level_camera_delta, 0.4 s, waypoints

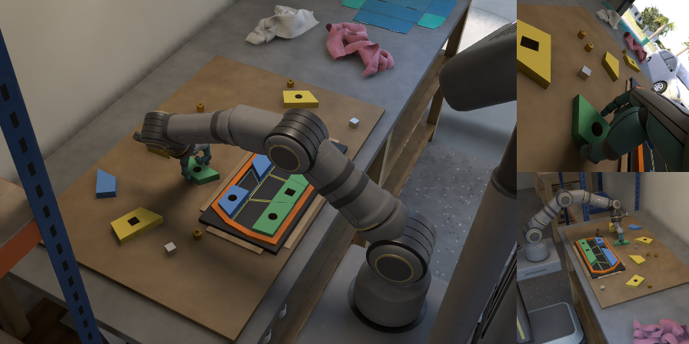R -130 923 982, 0 100 0, 62 0 78, 34, tips 13 7 105, 12 72 106, 5 36 62. Base. Camera 1798, 1 69 73, 100 -1 0

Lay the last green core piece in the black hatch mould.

R500500500500500500489t500507500i500492500m500500500 B500500500
